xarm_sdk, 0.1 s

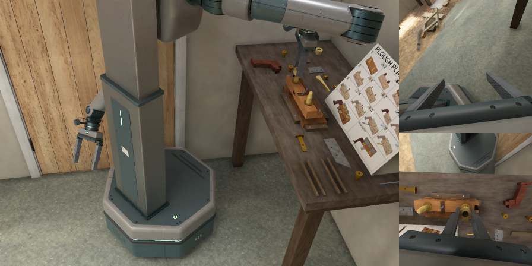R 421 -377 940, 0 0 -100, 66 75 0, 33. L -256 251 392, -56 -31 -77, -17 95 -26, 128. Base. Camera -848 -1064 1845, 53 51 -67, 71 -70 3
right.set_servo_cartesian([420.8, -377.2, 939.6, -179.9, 0.1, 138.5])
right.set_gripper_position(220)
left.set_servo_cartesian([-256.0, 251.2, 391.8, -161.6, -35.6, 179.2])
left.set_gripper_position(850)
base.move(0.0, 0.0, 0.0)

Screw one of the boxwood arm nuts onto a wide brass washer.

right.set_servo_cartesian([421.1, -377.5, 928.0, -179.9, 0.1, 138.5])
right.set_gripper_position(154)
left.set_servo_cartesian([-256.0, 251.4, 391.7, -161.5, -35.6, 179.2])
base.move(0.0, 0.1, 0.0)
